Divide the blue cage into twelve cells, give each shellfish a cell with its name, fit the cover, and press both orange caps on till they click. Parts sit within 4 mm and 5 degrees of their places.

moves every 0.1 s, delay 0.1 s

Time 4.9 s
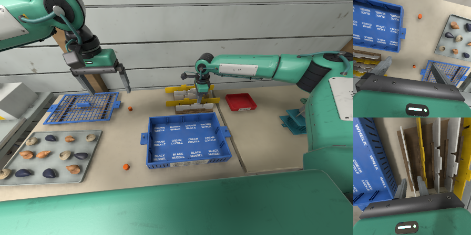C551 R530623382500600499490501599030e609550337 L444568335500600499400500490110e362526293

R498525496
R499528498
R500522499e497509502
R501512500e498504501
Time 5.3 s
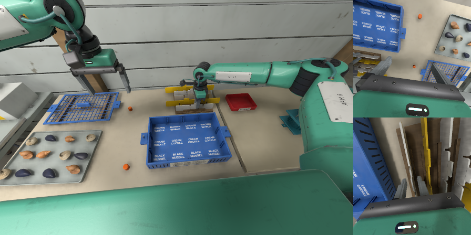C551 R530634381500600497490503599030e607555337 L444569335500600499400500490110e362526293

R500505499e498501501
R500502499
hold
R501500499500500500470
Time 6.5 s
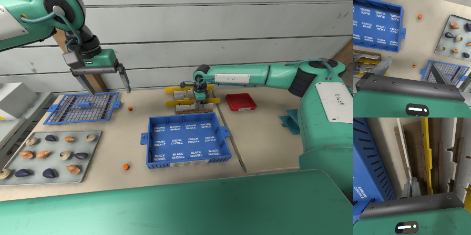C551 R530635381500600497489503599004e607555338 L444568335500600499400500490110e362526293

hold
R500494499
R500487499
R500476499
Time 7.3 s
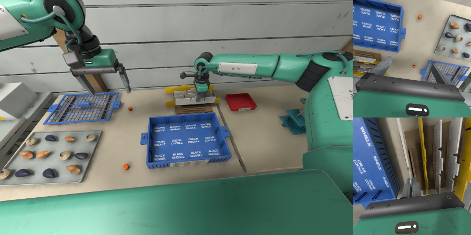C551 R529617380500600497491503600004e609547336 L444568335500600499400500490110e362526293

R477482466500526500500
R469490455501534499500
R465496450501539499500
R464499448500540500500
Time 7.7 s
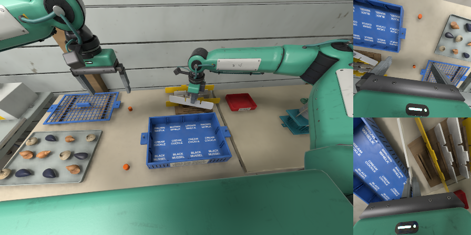C551 R515611359500600499546501589004e605541338 L444568335500600499400500490110e362526293

R464500447500541500500e476489509
R464499448501541500500e470487510
R464499448501541500500e466488510
R465502449500540501500e463492510
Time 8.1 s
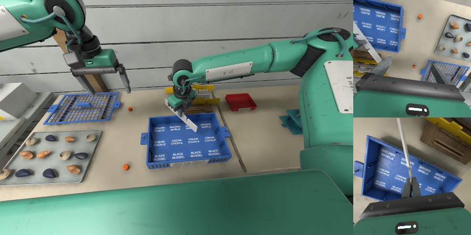C551 R501611339500600500585500553004e592536342 L444568335500600499400500490110e362526293

R467505452500537501500e460493509
R476510464500528501500
R486515478500518500500
R494513490500509500500
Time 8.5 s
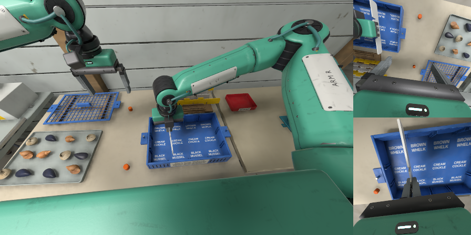C551 R491615323500600500599500513004e578535345 L444568335500600499400500490110e362526293

R499509497
R501505499
hold
hold
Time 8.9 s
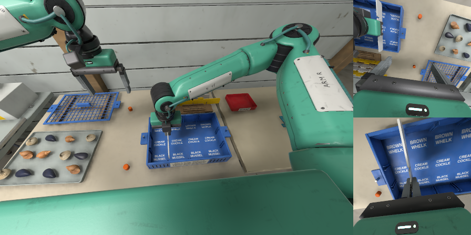C551 R490617323500600500599500511004e577536345 L444568335500600499400500490110e362526293

R498503497
R497507495
R498511496
R500514499
R501515500
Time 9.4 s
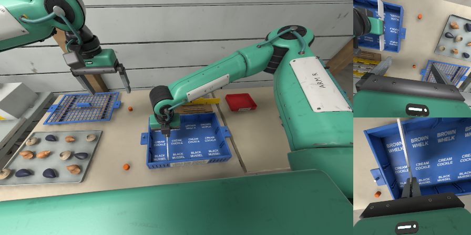C551 R489621322500600500599500511004e575539346 L444568335500600499400500490110e362526293

R501516498
R500520498
R500524498
R500526498
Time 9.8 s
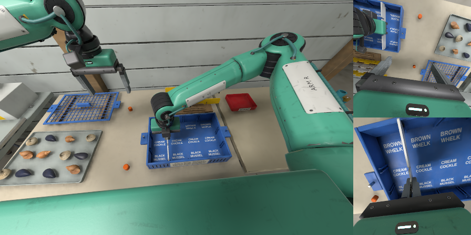C551 R489630322500600500599500511004e573544347 L444568335500600499400500490110e362526293

R500523498
R500516498
R500510498
hold
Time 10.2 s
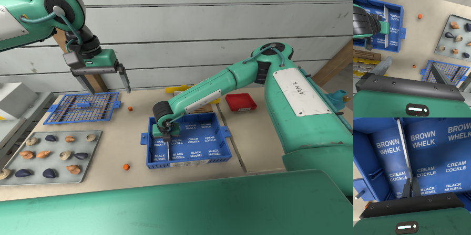C551 R489636322500600500599500511004e572548348 L444568335500600499400500490110e362526293

hold
hold
hold
R500507498500500500522
hold
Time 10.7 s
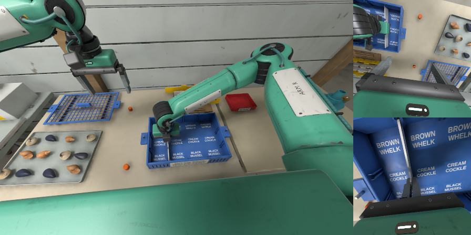C551 R489636322500600500599500511004e572548348 L444568335500600499400500490110e362526293

hold
R501501500
hold
hold
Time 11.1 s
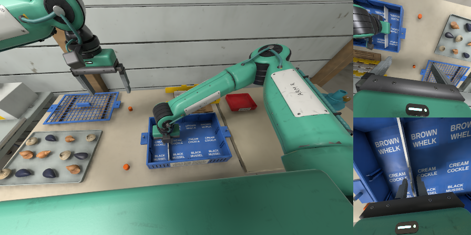C551 R490637322500600500599500511026e572549348 L444568335500600499400500490110e362526293

hold
hold
R500493499e499492499
R500483499
R500469498
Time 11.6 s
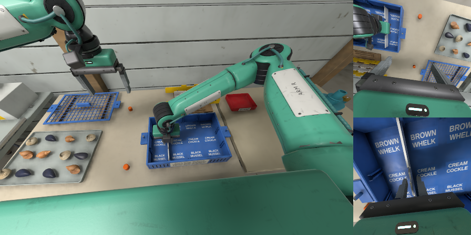C551 R489634322500600500599500511026e572545347 L444568335500600499400500490110e362525293

R501459500
R504463506500496500500
R508472515500491500505
R514482532500482500500
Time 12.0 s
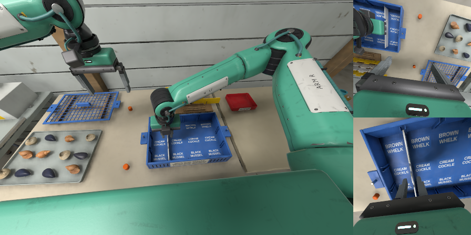C551 R491619324500600500599500515026e578537345 L444567335500600499400500490110e362525293

R519490547500473500500e529497494
R523496554500469500500
R524498557500468499500
R524499557501467499500
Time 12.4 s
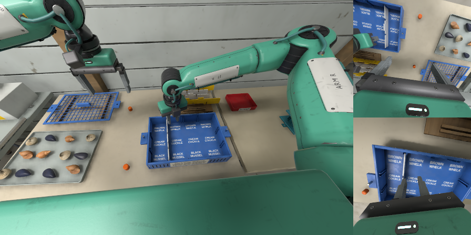C551 R499615345500600500585501553031e590538343 L444568335500600499400500490110e362526293

R524499557501467500500
R524499557501467500500
R524500557501467500500
R524499557501467500500
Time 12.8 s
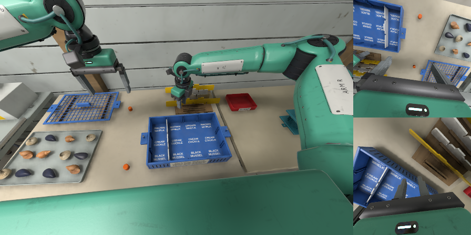C551 R510614374500600500544500590031e596543342 L444568335500600499400500490110e362525293

R523499556500467500500e497506502
R522502554501469499500e491505504
R520506549501472499500
R513513533501480500500
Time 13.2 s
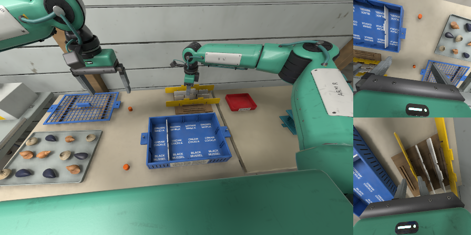C551 R519615395500600500504500600031e593546343 L444568335500600499400500490110e362526293

R507517517501489500500
R503514507501495500500
R500509501
R499505499
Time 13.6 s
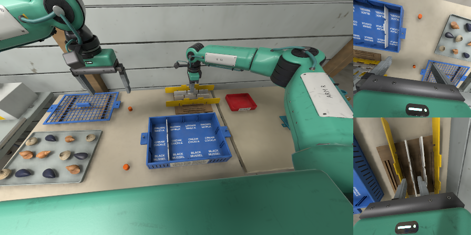C551 R522621403499600500489500599031e592550344 L444568335500600499400500490110e362526293

hold
hold
hold
R500509498499500499500
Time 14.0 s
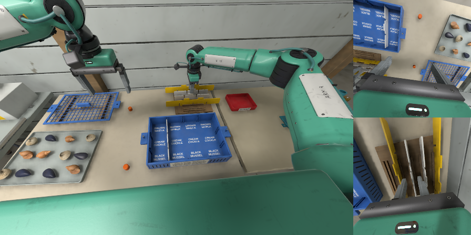C551 R521621403500600500489500599031e592550344 L444568335500600499400500490110e362526293

R501519497
R501527498499501500500
R501530499
R500523500500500500500
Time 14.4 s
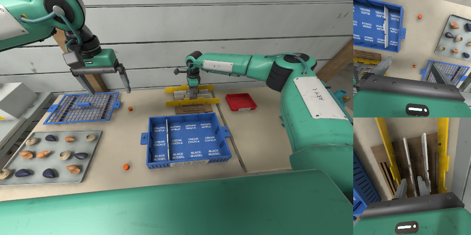C551 R522632402500600498490502599031e590556344 L444568335500600499400500490110e362526293

R500513499
hold
R501502499
hold
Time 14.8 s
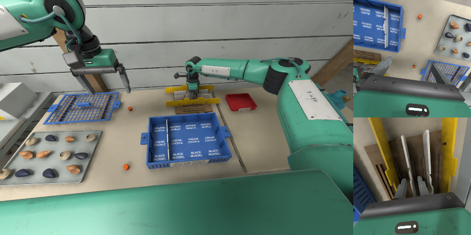C551 R522635402500600498489502599031e590557344 L444568335500600499400500490110e362526293

R500500499500500500469
R500500499
hold
hold
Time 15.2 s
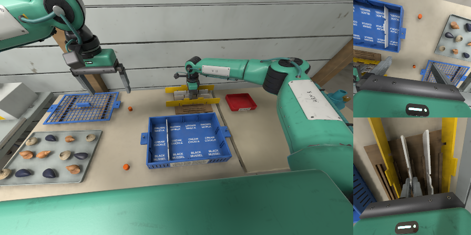C551 R522635402500600498489502599004e590557344 L444568335500600499400500490110e362526293

hold
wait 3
R501494499
R500487499
R500477498
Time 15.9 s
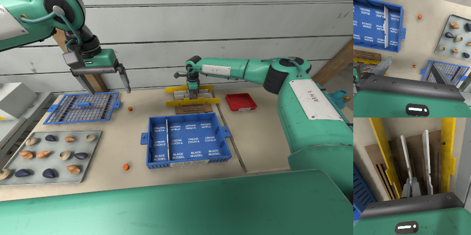C551 R522632402500600498490502599004e590556344 L444568335500600499400500490110e362526293

R500468498
R500462498
R499463495500497500500
R497471481500489500500e508481496
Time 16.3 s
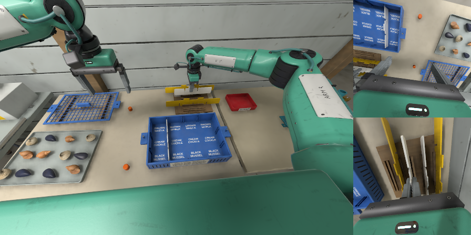C551 R521617401500600499488501599004e592549343 L444568335500600499400500490110e362526293

R495480464500480500500
R494489450500473500500
R493496442500467500500
R492499438500465500500
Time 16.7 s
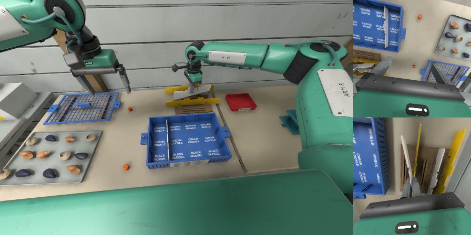C551 R519611382500600500451500587004e601544340 L444568335500600499400500490110e362526293

R491500437499465500500
R491500437499465500500e509495495
R491500437500465500500
R492500437500465500500
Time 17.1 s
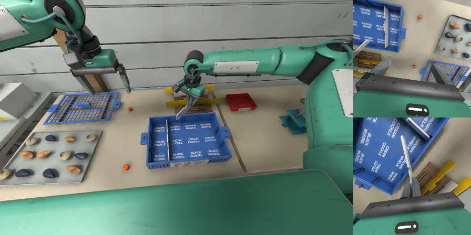C551 R515611355500600500413500550004e605542337 L444568335500600499400500490110e362526293

R492501438499465500500
R491504440499466500500
R491507445500469500500e488501506
R494512461500478500500e489502505
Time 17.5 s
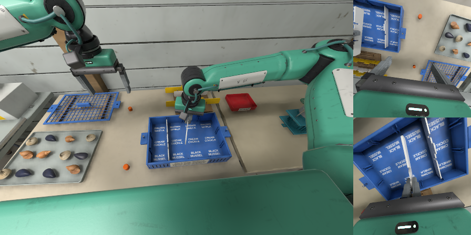C551 R512612329500600501400500502004e603543339 L444569335500600499400500490110e362526293

R497516477500487500500
R499515490
R500509497
R500505499
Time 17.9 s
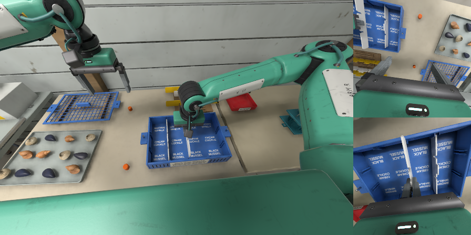C551 R511617323500600501400500490004e601545340 L444568335500600499400500490110e362525293

R500502499500500500500
hold
hold
R500505500499499500500
R501510501499498499500
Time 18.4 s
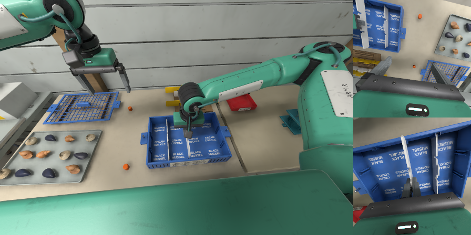C551 R511617323500600500401500490004e601545340 L444568335500600499400500490110e362525293

R501513501
R500515500
R500520499
R500524499
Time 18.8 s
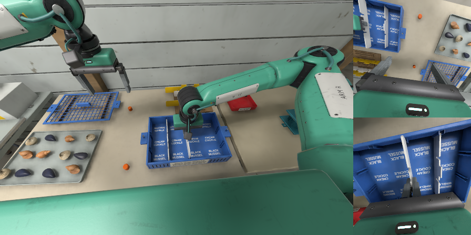C551 R511625324501600500401501489004e600550341 L444568335500600499400500490110e362525293

R500526499
R500525499
R500519499
R500511499
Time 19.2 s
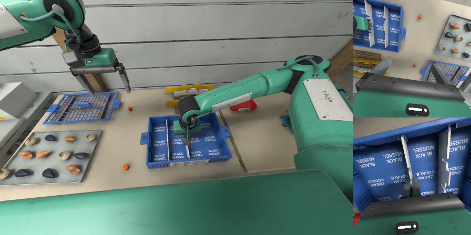C551 R511635324501600499401501489004e599556342 L444568335500600499400500490110e362525293

hold
hold
hold
R500503499500500500522
hold
